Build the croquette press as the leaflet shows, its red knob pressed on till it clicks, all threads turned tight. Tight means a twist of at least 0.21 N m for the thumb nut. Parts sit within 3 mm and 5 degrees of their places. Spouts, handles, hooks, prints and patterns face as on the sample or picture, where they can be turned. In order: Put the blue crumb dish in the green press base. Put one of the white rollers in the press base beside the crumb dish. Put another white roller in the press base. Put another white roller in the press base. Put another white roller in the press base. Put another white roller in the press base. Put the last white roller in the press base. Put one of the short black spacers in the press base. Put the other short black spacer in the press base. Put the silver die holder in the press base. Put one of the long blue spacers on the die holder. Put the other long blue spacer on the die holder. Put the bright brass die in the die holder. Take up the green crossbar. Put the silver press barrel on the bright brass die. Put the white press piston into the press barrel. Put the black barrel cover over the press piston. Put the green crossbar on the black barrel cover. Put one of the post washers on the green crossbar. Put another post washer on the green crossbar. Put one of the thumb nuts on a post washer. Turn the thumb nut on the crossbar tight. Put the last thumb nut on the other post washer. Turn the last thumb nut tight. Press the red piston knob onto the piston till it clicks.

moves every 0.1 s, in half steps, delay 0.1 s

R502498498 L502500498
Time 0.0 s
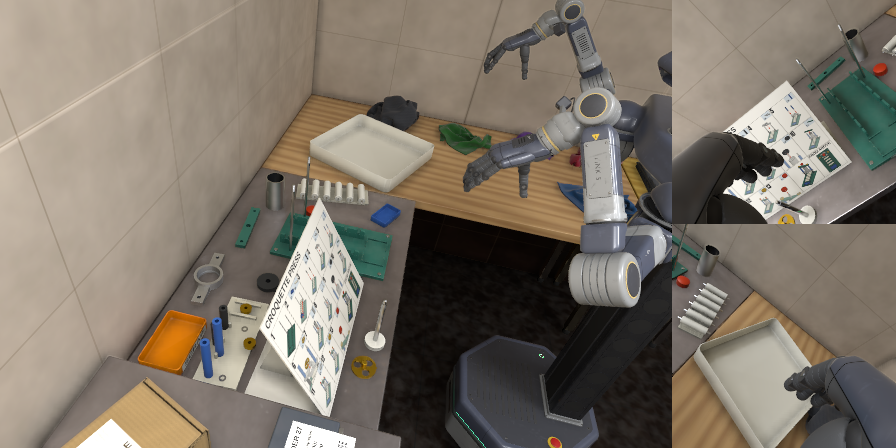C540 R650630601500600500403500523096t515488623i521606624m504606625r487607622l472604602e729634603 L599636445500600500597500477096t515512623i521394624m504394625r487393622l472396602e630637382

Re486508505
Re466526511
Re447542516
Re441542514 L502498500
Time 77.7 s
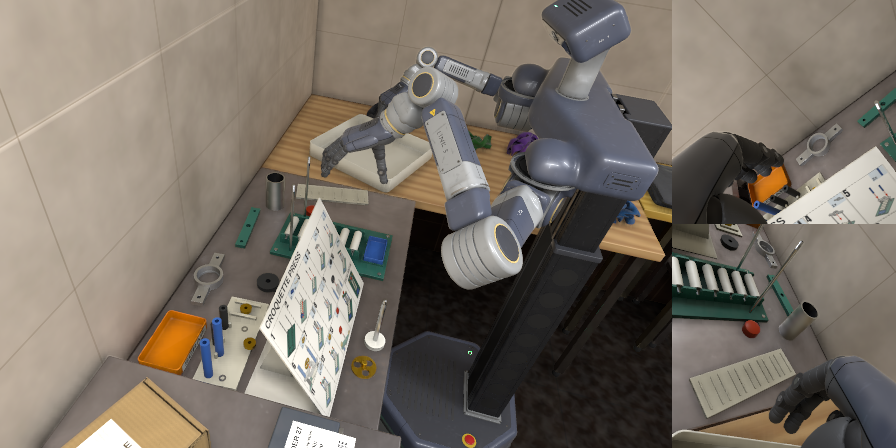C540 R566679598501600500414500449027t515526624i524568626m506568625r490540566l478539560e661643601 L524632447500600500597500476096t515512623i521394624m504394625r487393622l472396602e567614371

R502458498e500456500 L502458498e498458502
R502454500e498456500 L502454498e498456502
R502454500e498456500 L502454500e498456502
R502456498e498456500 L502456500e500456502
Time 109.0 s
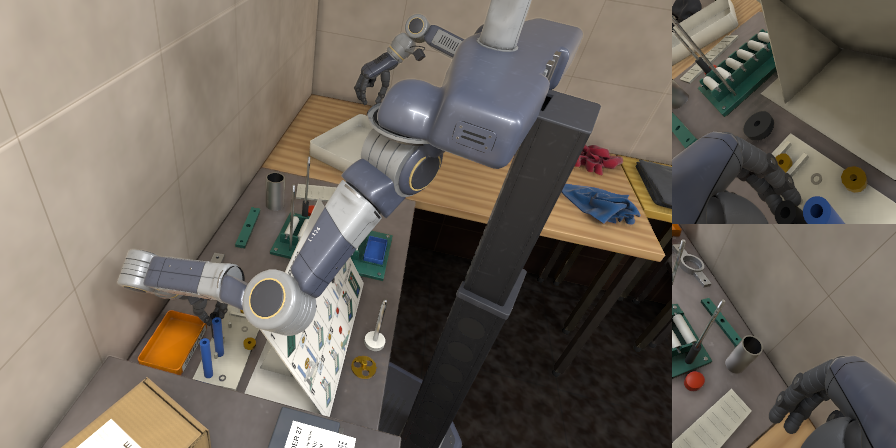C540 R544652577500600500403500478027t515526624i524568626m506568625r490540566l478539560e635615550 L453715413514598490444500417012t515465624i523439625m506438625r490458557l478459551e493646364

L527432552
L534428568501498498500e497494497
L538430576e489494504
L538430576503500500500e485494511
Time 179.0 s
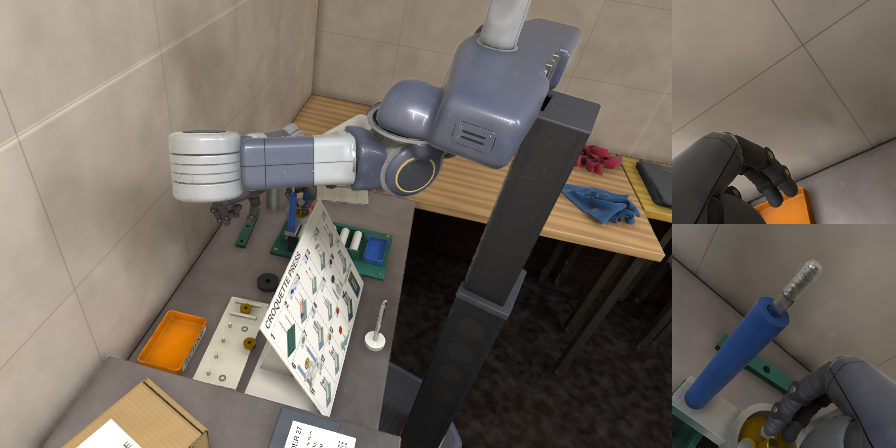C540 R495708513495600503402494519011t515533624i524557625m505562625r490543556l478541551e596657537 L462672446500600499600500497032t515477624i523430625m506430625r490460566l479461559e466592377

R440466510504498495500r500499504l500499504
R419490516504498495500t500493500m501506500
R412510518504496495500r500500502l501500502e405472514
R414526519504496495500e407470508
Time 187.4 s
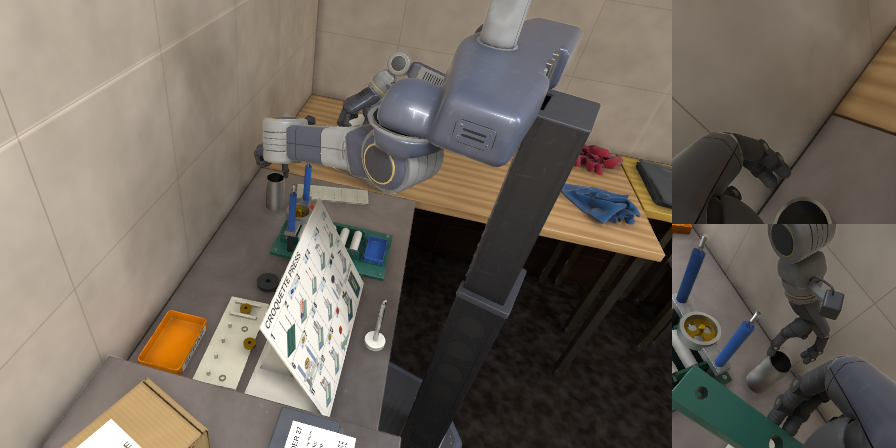C540 R532672559500600500403500477025t514524624i524564626m507564625r490543556l478542551e628638544 L474705552514598515573500431072t515497624i524410626m506410625r490460566l479461559e487624453

hold
hold
hold
R499496494 L501498493
R501496493t502518496
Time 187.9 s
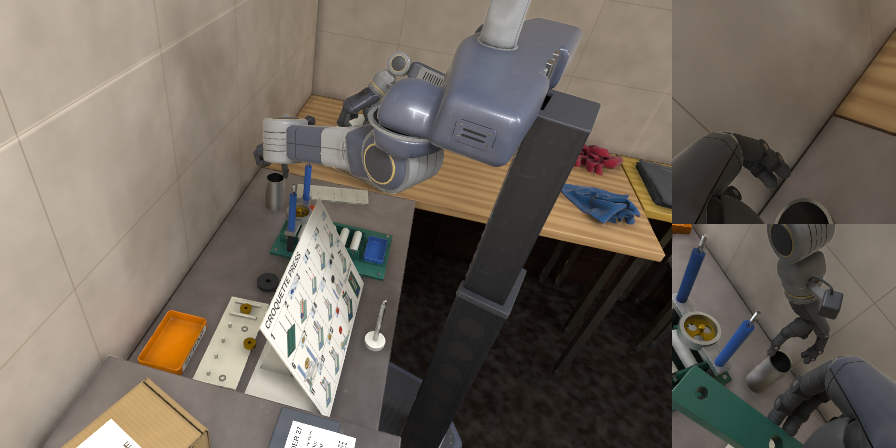C540 R532672559500600500403500477025t514524624i524564626m507564625r490543556l478542551e628638544 L474705552514598515572500431072t515497624i524410626m506410625r490460566l479461559e487624453

hold
R501498496
hold
L501498496
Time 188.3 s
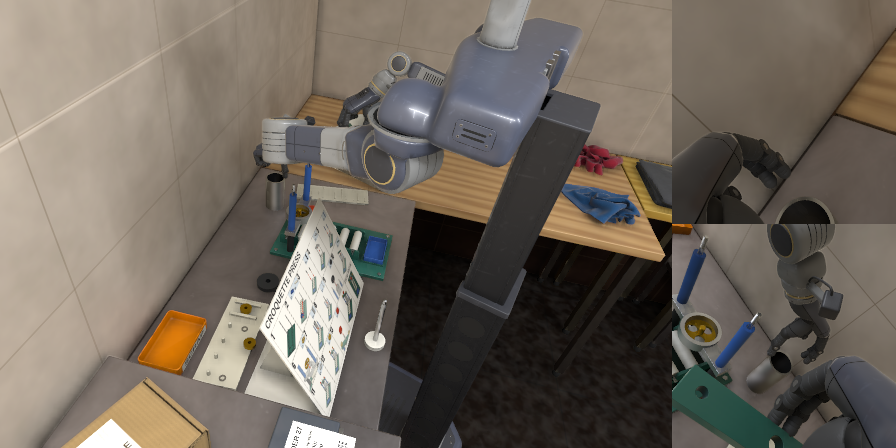C540 R532672558500600500403500477025t515524624i524564626m507564625r490543556l478542551e628638544 L474705552514598515572500431072t515497624i524410626m506410625r490460566l479461559e487624453

L501506496
L502522494
L504534495
L503536497
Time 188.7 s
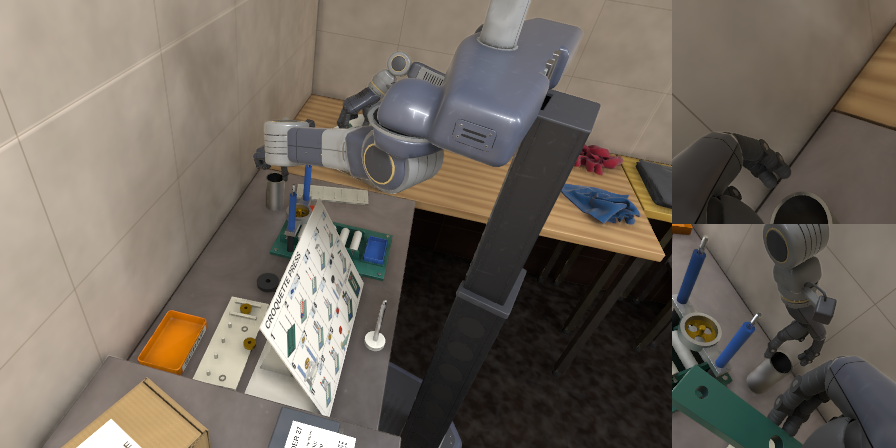C540 R532672558500600500403500477025t515524624i524564626m507564625r490543556l478542551e628638544 L474711552514598515572500431072t515497624i524410626m506410625r490460566l479461559e489627454

L501530496
L500522497
L501514496
hold
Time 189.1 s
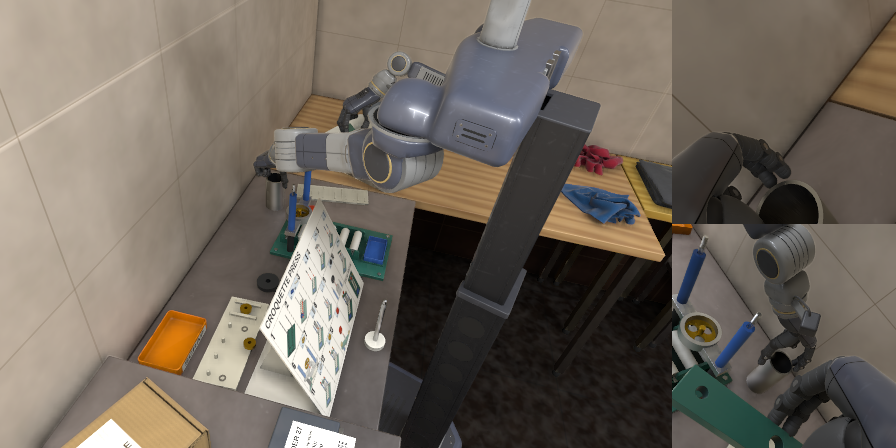C540 R532672558500600500403500477025t515524624i524564626m507564625r490543556l478542551e628638544 L474716552514598515572500431072t515497624i524410626m506410625r490460566l479461559e494630455

hold
hold
Lt500494500i500504500m500505500
hold
Lt500494500i500504500m500505500
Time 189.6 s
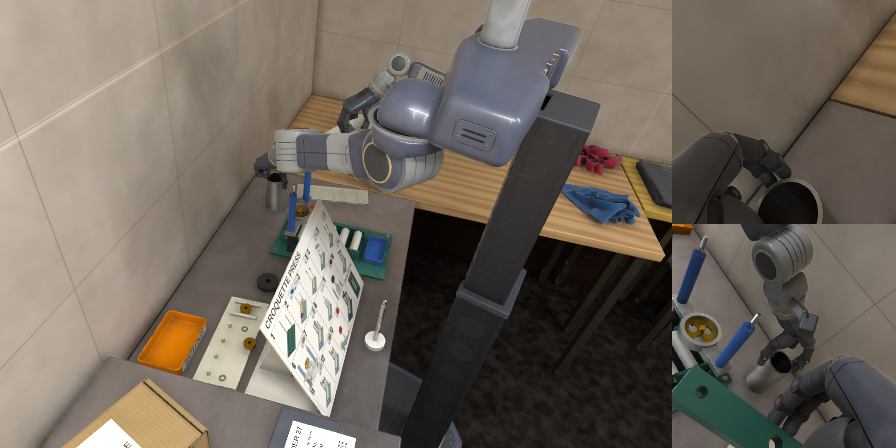C540 R532672558500600500403500477025t515524624i524564626m507564625r490543556l478542551e628638544 L474716552514598515572500431065t515493624i524413626m506413625r490460566l479461559e494631455

Lt500495500i500504500m500505500
Lt500495500i500504500m500505500
Lt500496500i500504500m500505500
Lt500501500i500505500m501500500
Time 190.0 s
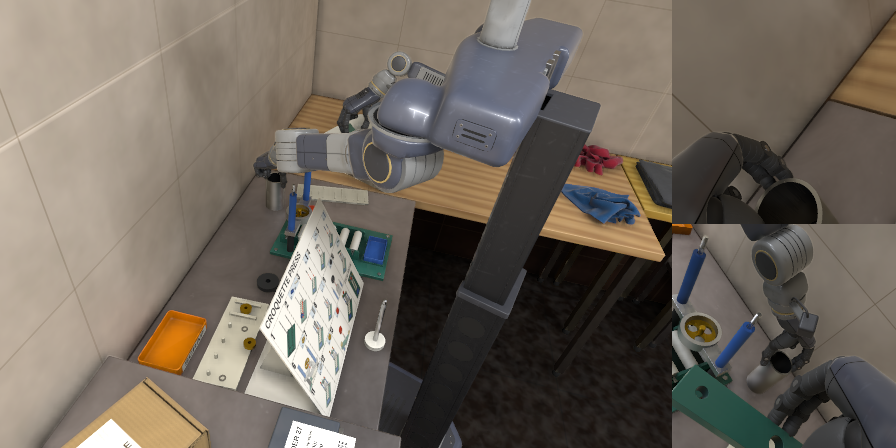C540 R532672558500600500403500477025t515524624i524564626m507564625r490543556l478542551e628638544 L474716552514598515572500431056t515489624i524418626m506418625r490460566l479461559e494631455

Li500505500m500499500
Rt503518495 Lt500495500i500501500m500502500
Lt501482498i499505499m500508498r500500498l500500498
Lt502472495i499511498m500513497r500500497
Lt502470494i499514498m500514497r500500497l501500497
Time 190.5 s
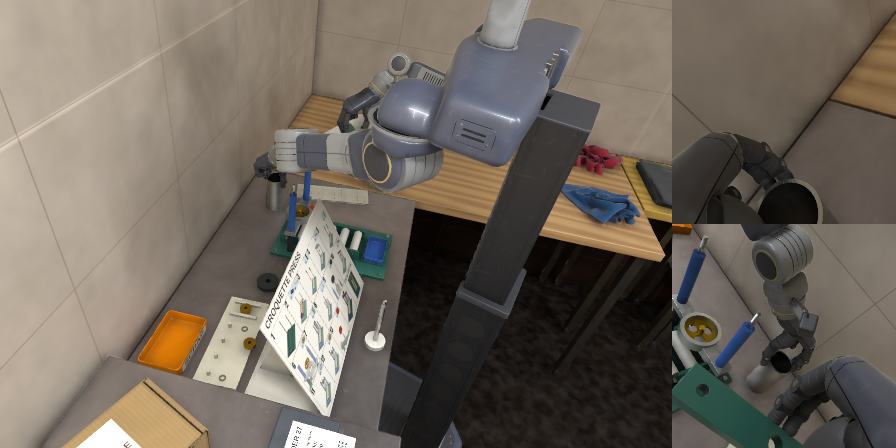C540 R532672558500600500403500477025t516524624i524564626m507564625r490543556l478542551e628638544 L474716552514598515572500431053t515487624i523419625m506419625r490460564l479461558e494631455

Lt502470494i499516498m500516497r500500497
Lr500500497l501499498
L503492497r500500497l500500498
L503482497r500500497l500500498
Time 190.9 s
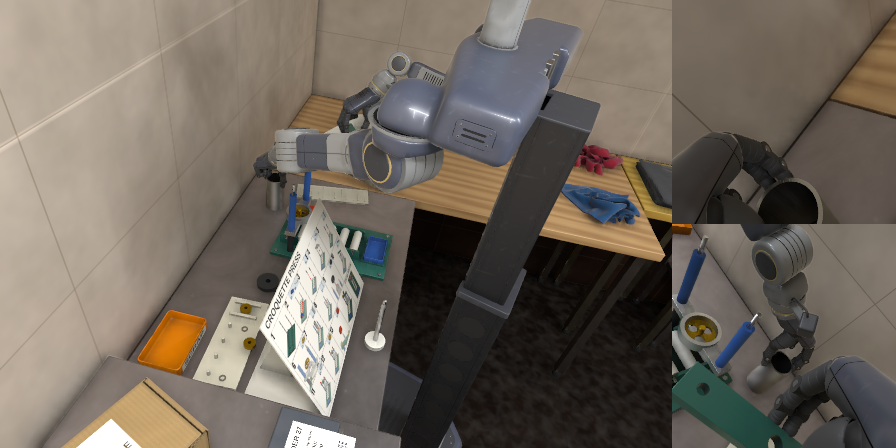C540 R532672558500600500403500477025t516524624i524564626m507564625r490543556l478542551e628638544 L474716552514598515572500431052t515487624i524420625m507420625r490460561l479460555e494630455

Rt501517496 L501472496
L501468496i499514498r500499497l500499498e481478497
L501472496
hold
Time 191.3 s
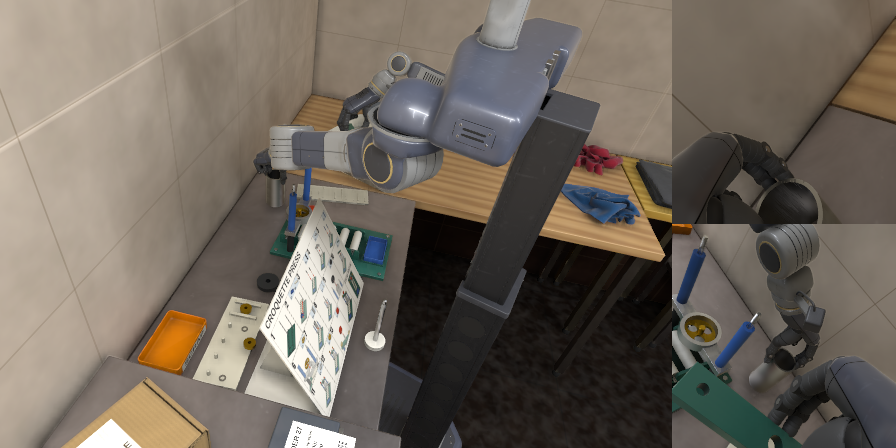C540 R532672558500600500403500477025t516524624i524564626m507564625r490543556l478542551e628638544 L474710552514598515572500431052t515487624i524420625m507420625r490459557l478459552e490627454

Lt503469493i498514498r500499499l500499499
hold
hold
L505466488m499515496r499499499
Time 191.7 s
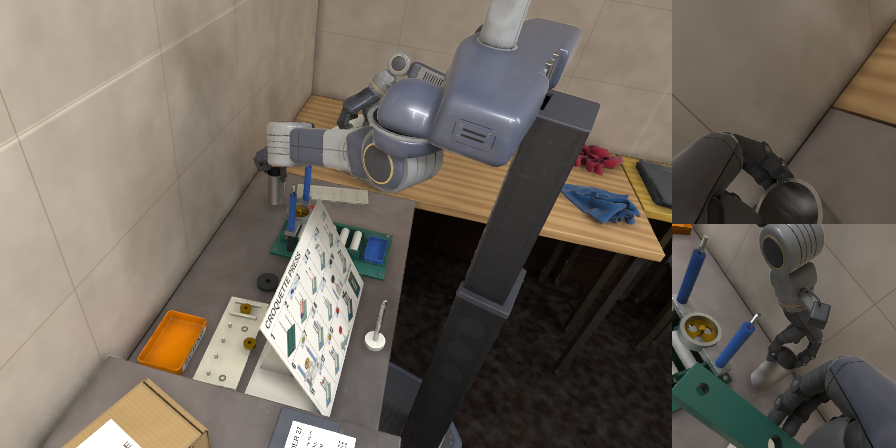C540 R532672558500600500403500477025t516524624i524564626m507564625r490543556l478542551e628638544 L474710552514598515572500431052t515487624i524420625m507420625r490458557l478458551e489626454

L508436478
L515424458500500500500
Rt500518495 L525428435e437452445
L530434421e442454441
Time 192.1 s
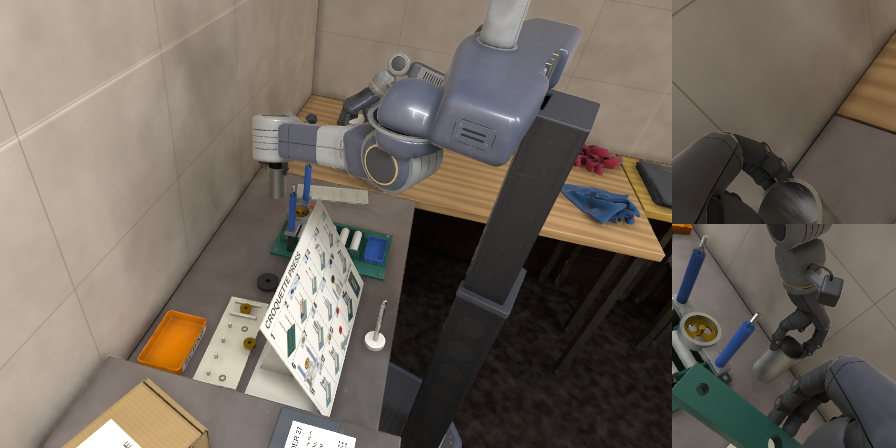C540 R532672558500600500403500477025t516524624i524564626m507564625r490543556l478542551e628638544 L477698546514598515572500431052t515487624i523419625m506420625r490458556l478458551e477617444

L532440418497500500500e452458439
L535442417e461464441
L537446419e468470445
L547464419497502500500e478480455
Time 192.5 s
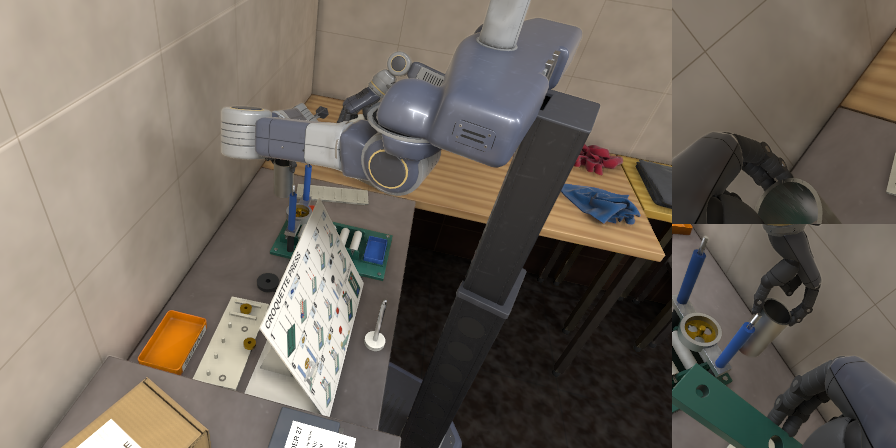C540 R532672558500600500403500477025t515524624i524564626m507564625r490543556l478542551e628638544 L485684526513598514573500431052t515487624i523419625m506420625r490458556l478458551e468610431

L555486421e485492464
L550514440e495512481
L534530463e504524495
L518524481
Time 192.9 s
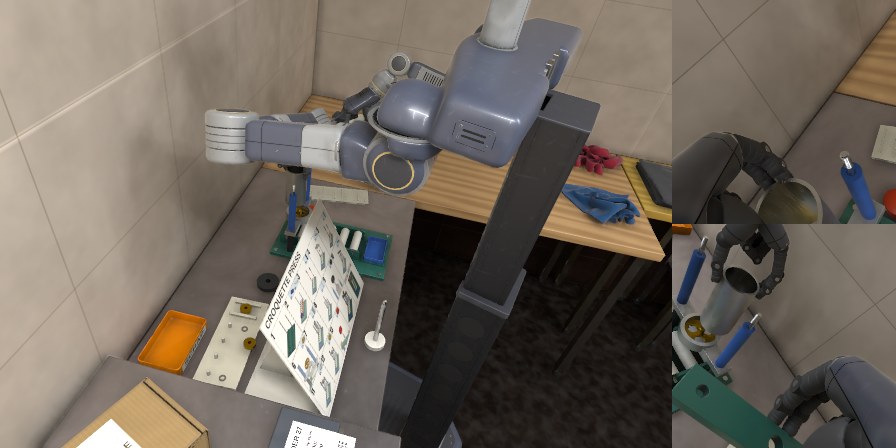C540 R532672558500600500403500477025t515524624i524564626m507564625r490543556l478542551e628638544 L494685514513598513572500431052t515487624i523420625m506420625r490458556l478458551e466611425

hold
hold
hold
L501504496499500502500
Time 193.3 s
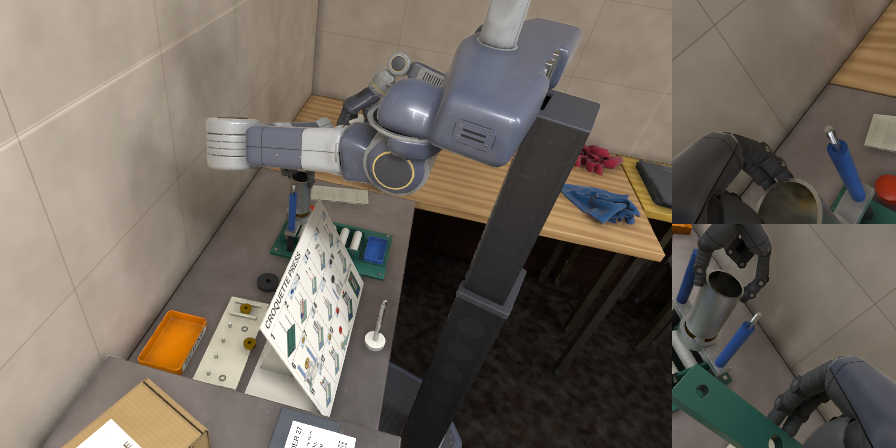C540 R532672558500600500403500477025t515524624i524564626m507564625r490543556l478542551e628638544 L495687513513598513572499431052t515487624i523419625m506420625r490458556l478458551e466612425

L503510497
L503508497
hold
L500496497500500503500
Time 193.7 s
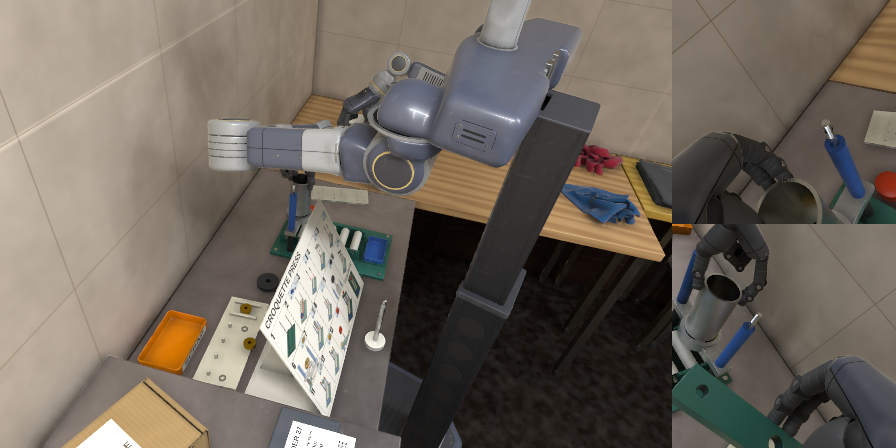C540 R532672558500600500403500477025t515524624i524564626m507564625r490543556l478542551e628638544 L495689513513598512572499431052t515487624i523419625m506420625r490458556l478458551e466613426

hold
hold
hold
L501498498
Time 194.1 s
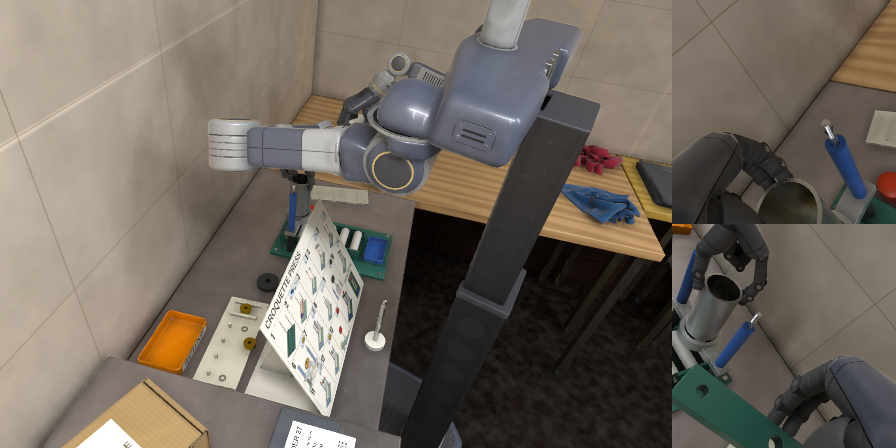C540 R532672558500600500403500477025t515524624i524564626m507564625r490543556l478542551e628638544 L495689513512599512572500431052t515487624i523419625m506420625r490458556l478458551e466613426

L501500498t501470493r500499500
Rm499490495 L501502496
L501504496
L501504496
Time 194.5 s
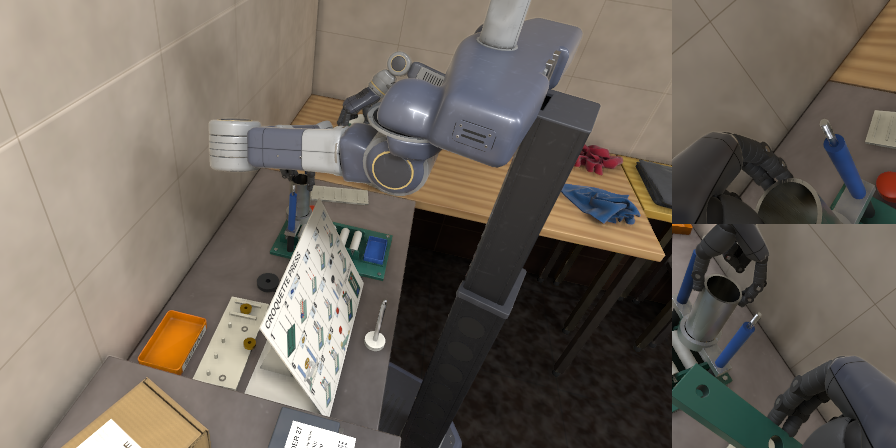C540 R532672558500600500403500477025t515524624i524564626m506564625r490543556l478542551e628638544 L495690513511599512572500431052t515487624i523420625m506420625r490457556l478458551e467614426

L501506496
hold
hold
hold
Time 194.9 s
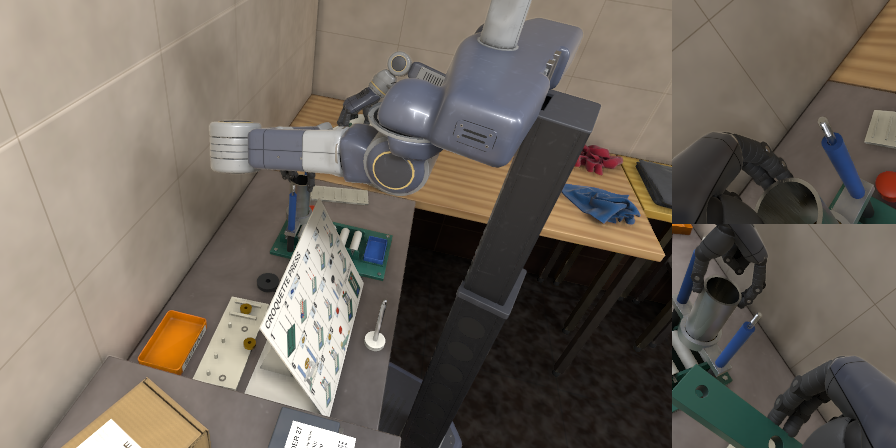C540 R532672558500600500403500477025t515524624i524564626m506564624r490543556l478542551e628638544 L495690514511599513572500431052t515487624i524420625m506420625r490457556l478458551e467614426

L499496494
L499486494
hold
hold
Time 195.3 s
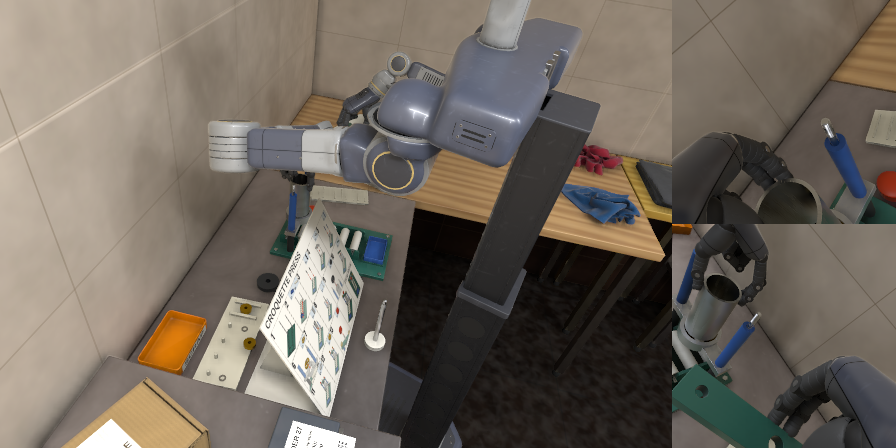C540 R532672558500600500403500477025t515524624i524564626m506564624r490543556l478542551e628638544 L495689513512599512572500431052t515487624i523420625m506420625r490457556l478458551e466614426

hold
hold
hold
L503496497501500498500
L503496497504500498500
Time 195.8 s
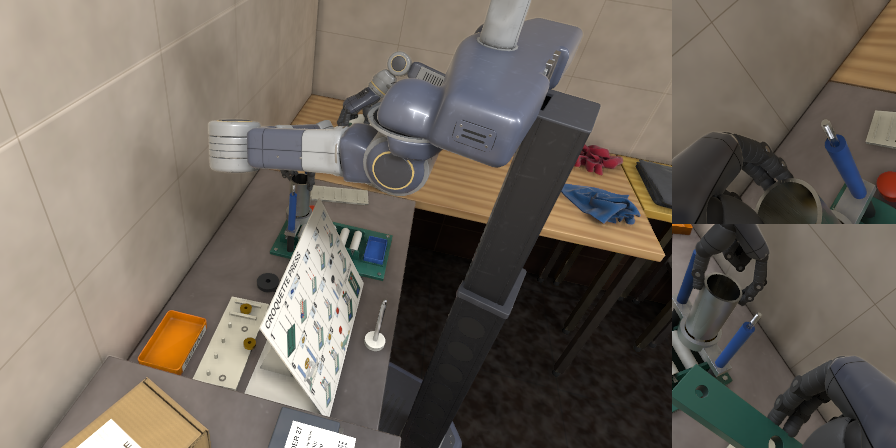C540 R532672558500600500403500477025t515524624i524564626m506564624r490543556l478542551e628638544 L495689513512599512572500431052t515487624i523420625m506420625r490457556l478458551e466614426

Le498496499
hold
hold
hold
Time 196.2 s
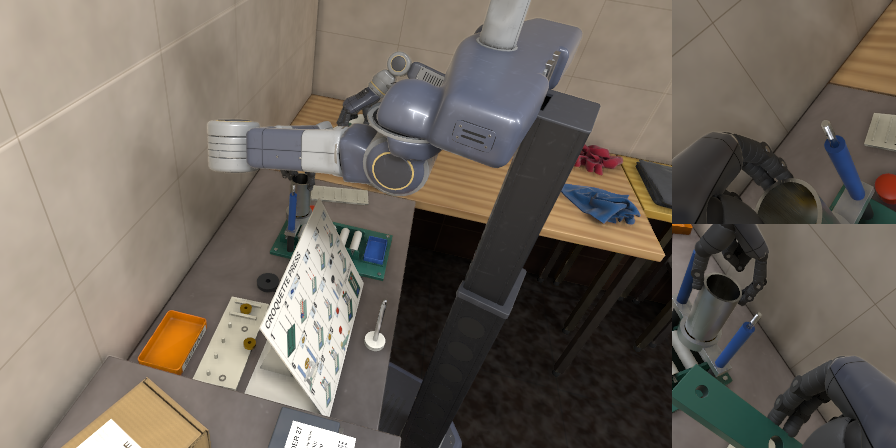C540 R532672558500600500403500477025t515524624i524564626m506564624r490543556l478542551e628638544 L495689513512598514572501431052t515487624i523420625m506420625r490457556l478458551e466613426

L500498497
L498500496
L498502496
L500504497
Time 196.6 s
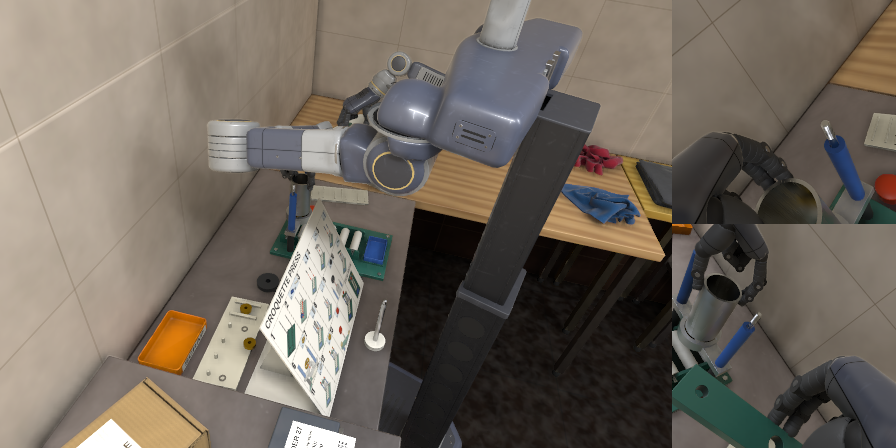C540 R532672558500600500403500477025t515524624i524564626m506564624r490543556l478542551e628638544 L495689513512598514572501431052t515487624i523420625m506420625r490457556l478458551e466614425

L503506497
L503506497
hold
hold
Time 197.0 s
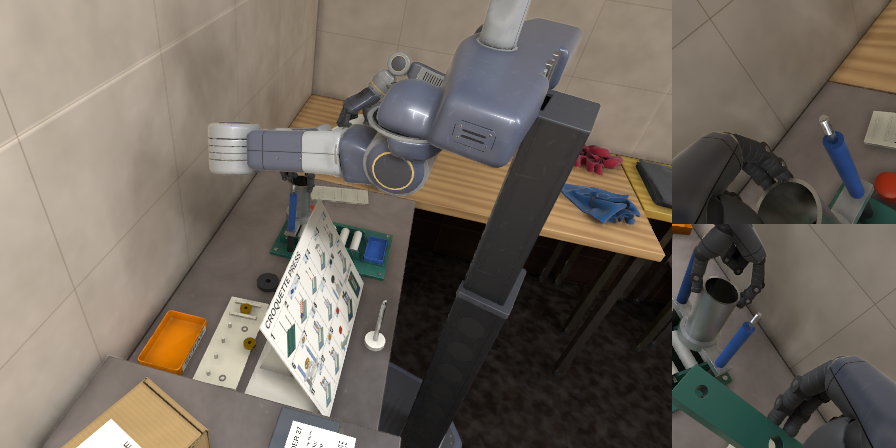C540 R532672558500600500403500477025t515524624i524564626m506564624r490543556l478542551e628638544 L495691513512598514572501431052t515487624i523420625m506420625r490457556l478458551e467615426

L501498496
hold
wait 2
L500504497
L500508497
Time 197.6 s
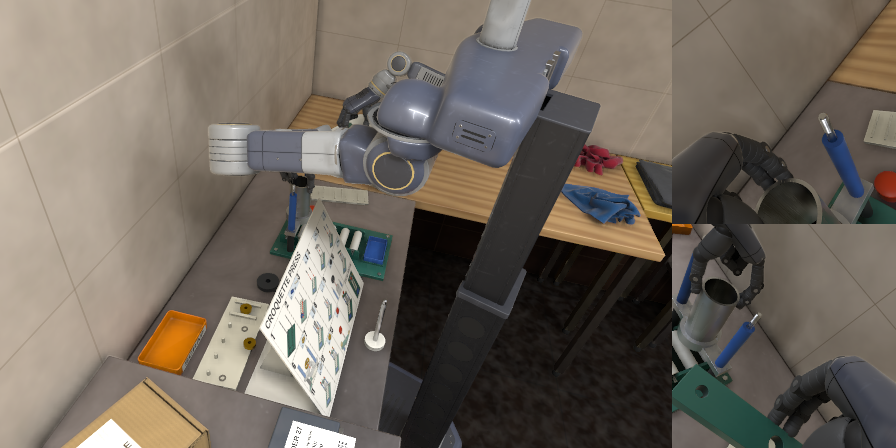C540 R532672558500600500403500477025t515524624i524564626m506564624r490543556l478542551e628638544 L495692513512598514572501431052t515487624i523420625m506420625r490457556l478458551e467615425

L501506496
hold
Rt500517495m500490496
hold
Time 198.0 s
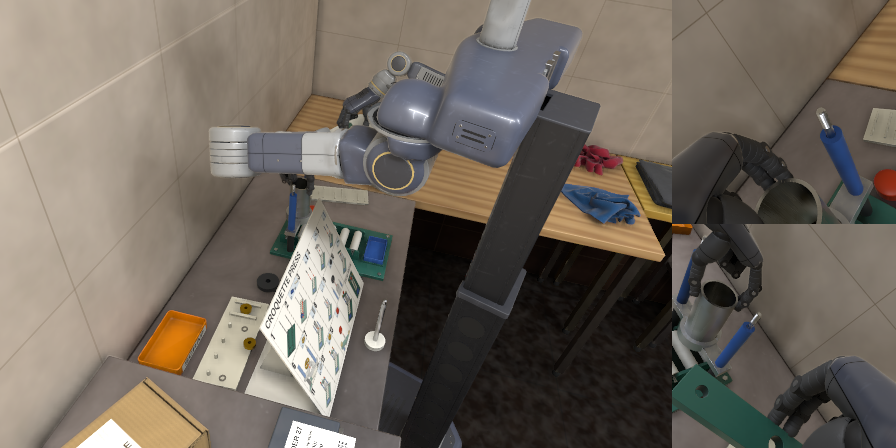C540 R532672558500600500403500477025t515524624i524564626m506564625r490543556l478542551e628638544 L495693513512598514572501431052t515487624i523420625m506420625r490457556l478458551e467616425

Lt502477496i499511499m500511497
Lt501492500i500504500m500504500
Lt500501500i500499500m500499500
Lt500502500i500498500m500498500
Lt500502500i500497500m500497500
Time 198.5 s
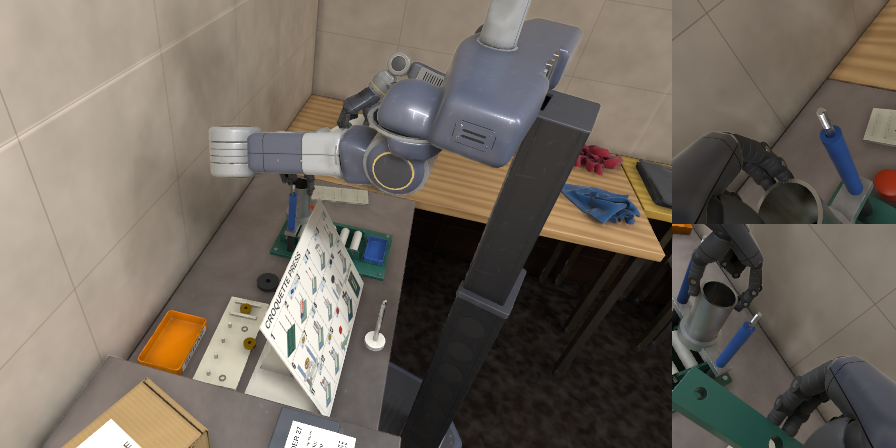C540 R532672558500600500403500477025t515524624i524564626m507564625r490543556l478542551e628638544 L495692513512598514572501431057t515490624i524417625m506418625r490457556l478458551e467616425

Lt500503500i500496500m500496500
L500496497t500509500i500491500m500491500r500502503l501502502
L500482497t500507500i500494500m500493500r500501503l501502503
L500468497r500502506l500502506e496478502
L503464497r500500504e496474505
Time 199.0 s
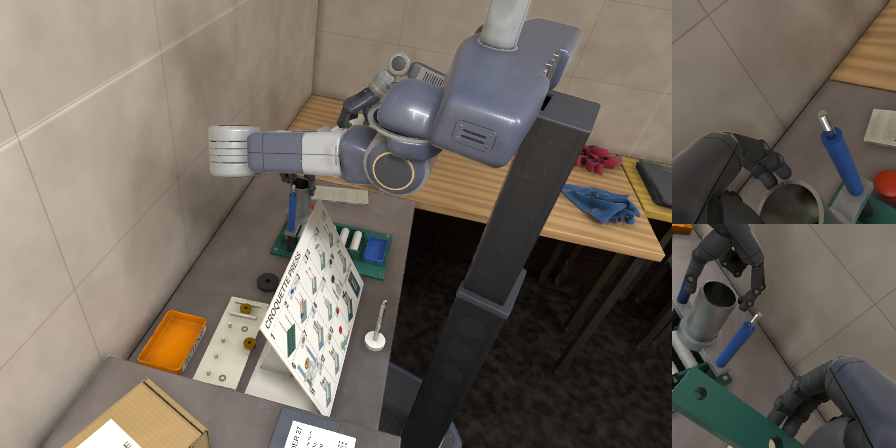C540 R532672558500600500403500477025t515524624i524564626m507564625r490543556l478542551e628638544 L495689513512598514572501431073t515497624i524410626m506409626r490459560l478461555e466614425

L503468497r500500502
Rt501518496 L501480496r500500502l501500502
Lt500499500r500500502
Lr500500502l501500502
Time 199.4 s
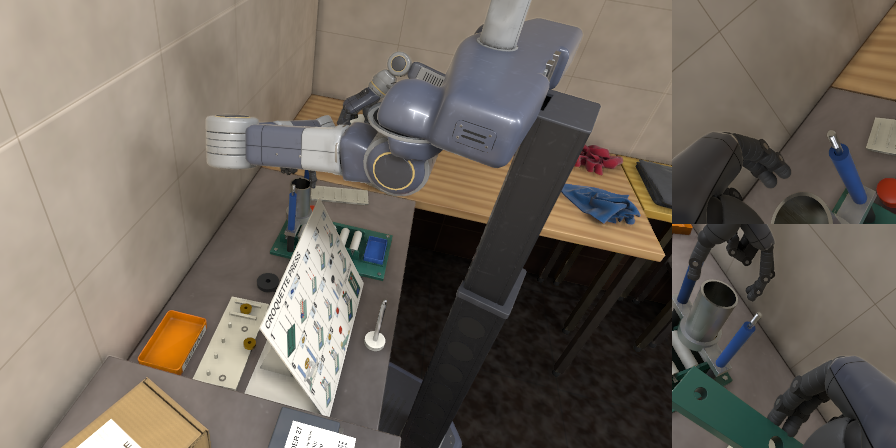C540 R532672558500600500403500477025t515524624i524564626m507564625r490543556l478542551e628638544 L495685513512598514572501431073t515498624i524410626m506409625r490459563l478461558e466611425

L501500498r500500502
L501494498500502500500t500496500i500504500m500504500r500501502
L502472494500512500500t500488500i500511500m500512500
L502446491500524500500t500488500i500511500m500512500
